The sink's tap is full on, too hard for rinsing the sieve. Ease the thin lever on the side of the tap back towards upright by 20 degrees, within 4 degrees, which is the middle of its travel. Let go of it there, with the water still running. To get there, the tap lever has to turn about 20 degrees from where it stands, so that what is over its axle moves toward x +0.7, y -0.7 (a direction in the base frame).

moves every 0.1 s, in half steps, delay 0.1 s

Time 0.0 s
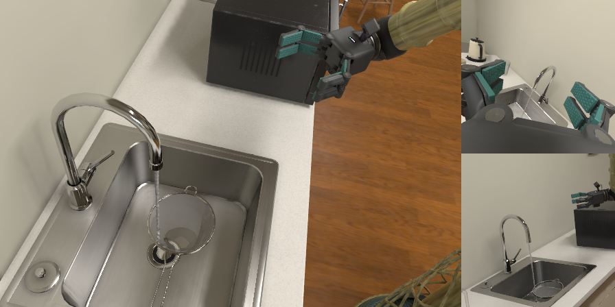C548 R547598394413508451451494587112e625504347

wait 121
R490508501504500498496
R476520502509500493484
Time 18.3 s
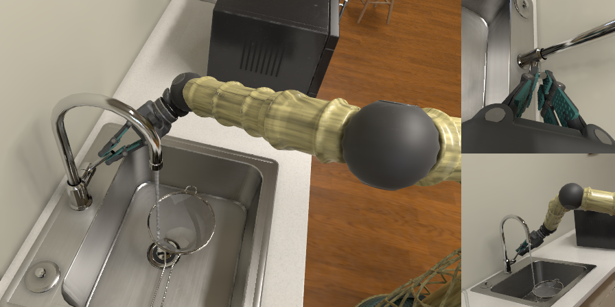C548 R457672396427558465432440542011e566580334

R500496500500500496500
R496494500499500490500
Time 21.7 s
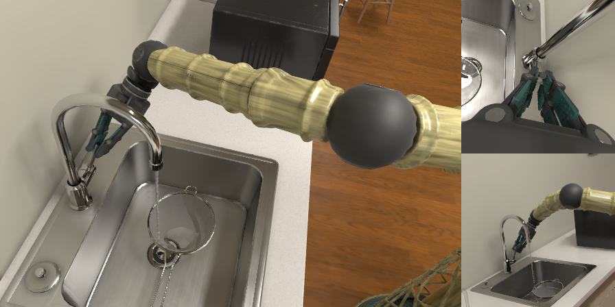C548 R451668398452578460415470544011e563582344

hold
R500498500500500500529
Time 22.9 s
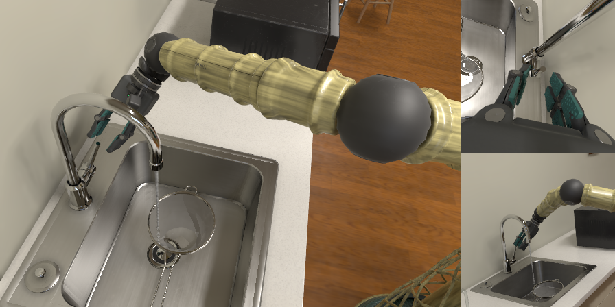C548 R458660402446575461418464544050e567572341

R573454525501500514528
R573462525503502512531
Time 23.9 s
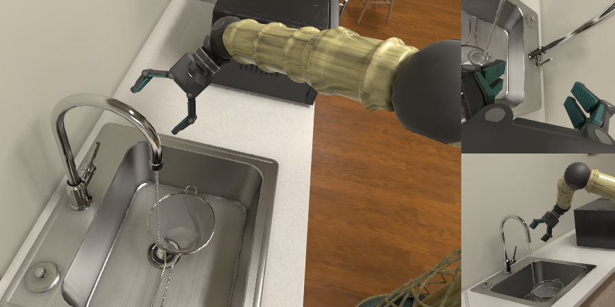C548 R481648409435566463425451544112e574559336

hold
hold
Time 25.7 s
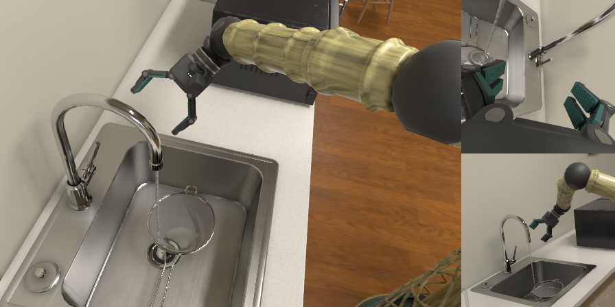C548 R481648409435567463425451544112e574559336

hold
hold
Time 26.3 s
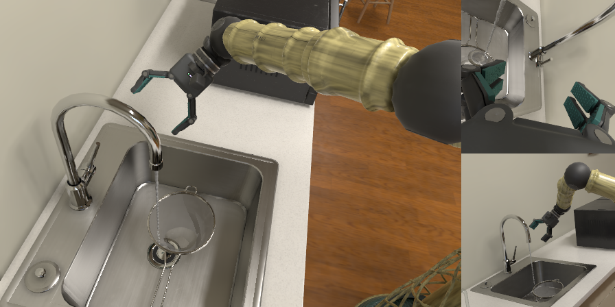C548 R481648409435567463425451544112e574559336

hold
hold
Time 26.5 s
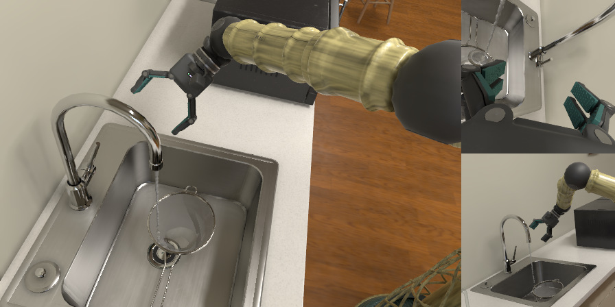C548 R481648409435567463425451544112e574559336

hold
hold
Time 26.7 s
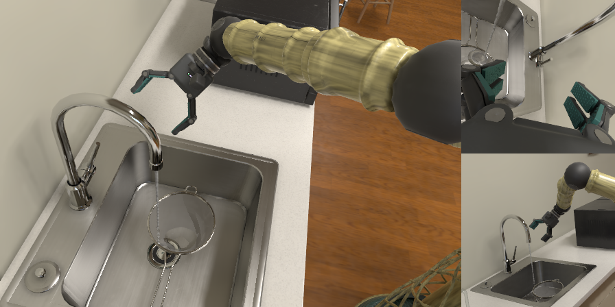C548 R481648409435567463425451544112e574559336

hold
hold
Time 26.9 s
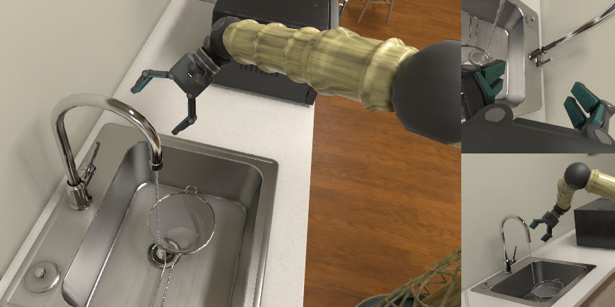C548 R481648409435567463425451544112e574559336

hold
hold
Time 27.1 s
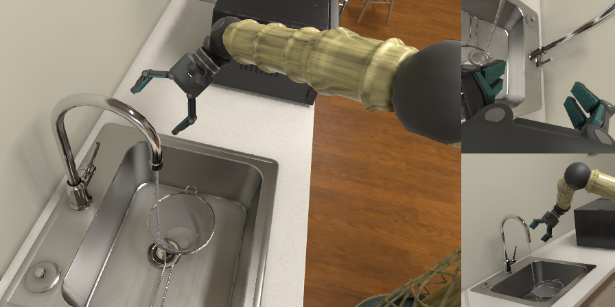C548 R481648409435567463425451544112e574559336

hold
hold
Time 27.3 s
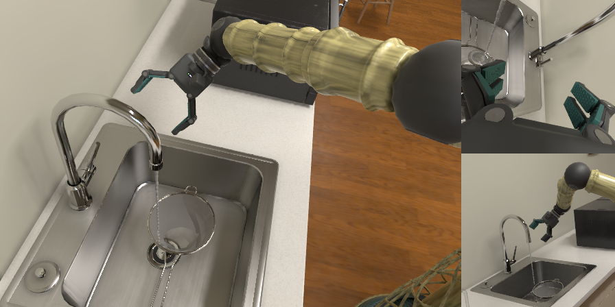C548 R481648409435567463425451544112e574559336

done
